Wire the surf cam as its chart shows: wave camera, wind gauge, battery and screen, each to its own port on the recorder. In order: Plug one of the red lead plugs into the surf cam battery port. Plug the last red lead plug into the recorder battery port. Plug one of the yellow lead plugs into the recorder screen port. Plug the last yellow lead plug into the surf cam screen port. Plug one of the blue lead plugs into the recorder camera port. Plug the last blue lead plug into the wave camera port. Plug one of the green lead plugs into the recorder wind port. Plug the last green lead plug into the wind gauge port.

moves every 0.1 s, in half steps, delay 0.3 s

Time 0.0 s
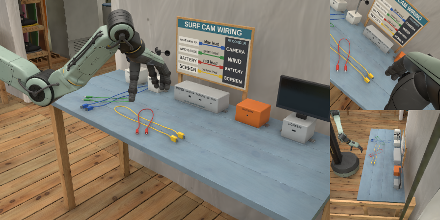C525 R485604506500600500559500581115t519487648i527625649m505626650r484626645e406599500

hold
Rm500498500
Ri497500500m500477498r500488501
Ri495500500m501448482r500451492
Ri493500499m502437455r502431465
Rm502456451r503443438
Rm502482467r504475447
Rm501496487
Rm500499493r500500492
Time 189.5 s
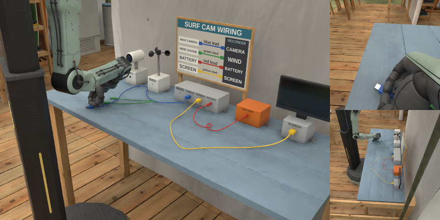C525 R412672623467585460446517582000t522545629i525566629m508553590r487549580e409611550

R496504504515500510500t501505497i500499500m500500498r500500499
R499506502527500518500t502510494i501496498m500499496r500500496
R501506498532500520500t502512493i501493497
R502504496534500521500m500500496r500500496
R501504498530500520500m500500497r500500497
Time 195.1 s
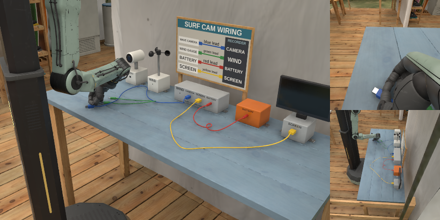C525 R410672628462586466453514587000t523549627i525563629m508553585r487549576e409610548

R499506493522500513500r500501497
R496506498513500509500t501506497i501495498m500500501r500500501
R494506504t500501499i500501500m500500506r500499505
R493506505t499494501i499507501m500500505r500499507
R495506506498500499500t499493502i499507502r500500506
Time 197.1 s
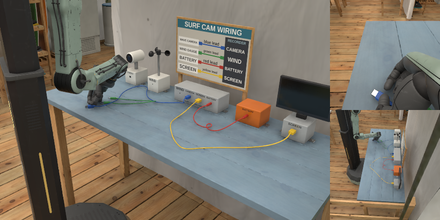C525 R409673629466585459452522585003t524541627i524573630m508552590r487548580e411611551

R502514496519500512500t499500501
R501506498516500508500t502506499
R499508497509500504500t501505498i500497500
R498506499t501506499i501495500
hold
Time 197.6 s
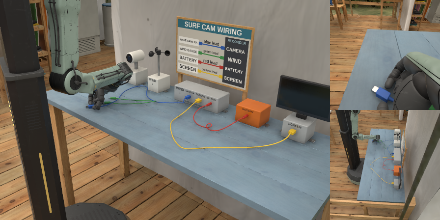C525 R411675627458586472451504587018t521528631i523577630m508552590r487548580e408610548

Rt500504500i501495500
Rt499503500i500495500
Rt499503500i500495500
Rt499501499i500499499
Rt500505498i501495497m500500497r500500497
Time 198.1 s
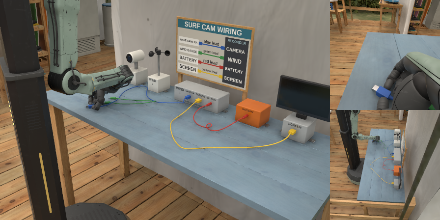C525 R411675627456587475451500587008t523535629i524572630m508552590r487548580e407610548

Rt501509496i502492495m500500496r500500496
Ri502491495m500500496
Rt501510496i502490495m500500496r500500497
Rt500507498i501492497m500500496r500500497
Rt500503499i500495498m500500496r500500497
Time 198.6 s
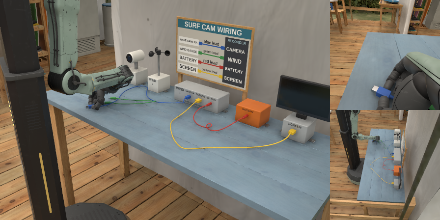C525 R411676627456587475451500587004t523537628i525569630m508552587r487549577e407610548

Rt500505499i500494498m500500496r500500497
Rt500506498i501493497m500500496r500501497
R502496501t501508497i502491495m500500496r500501497
R501486503t501509497i502490495m500501497r500501497
R499470511499500502500t501508497i502491495
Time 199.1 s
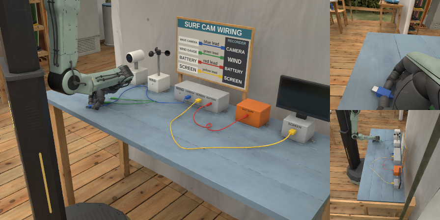C525 R410675627456587475451500587004t523538628i524569631m508552581r487549572e407610548

R491454522498498504500t501504498i501495497m500501499r499501498
R483444539496496507500r499502499
R472442556495494511500t501504499
R469444567495498511500t501505499i501493497
R472450573495510511500t501506498i501492496
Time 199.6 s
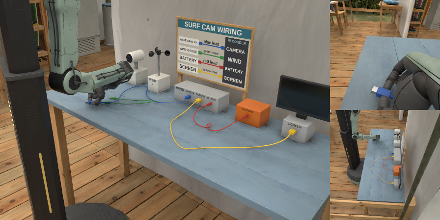C525 R410669630456586475451500587004t522538628i525569631m508553576r487550568e408610549

R484460577497526510500t501508497i501491496
R495472582498540508500t501509496i502490495
R500480585499550506500t501510496i502490494
R502482586500552504500
R502482586502554505500
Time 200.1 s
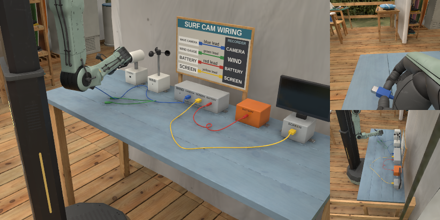C525 R403655648447581474456500590005t523538628i524569631m508554576r486552568e415611559

R502482586503554504500
R504484578501554503500
R506488568502554501500
R513498546503554499500
R522506524504552497500
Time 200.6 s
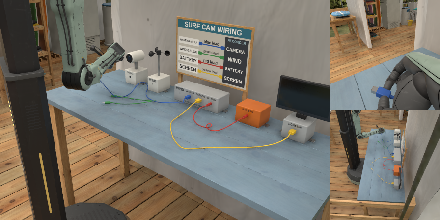C525 R402649673437577500502501600004t522538628i524569631m508554576r486552568e416611561

R527510509503550495500
R526514502500546496500
R524514501500544496500
R523514503500542496500
R522512504498540495500
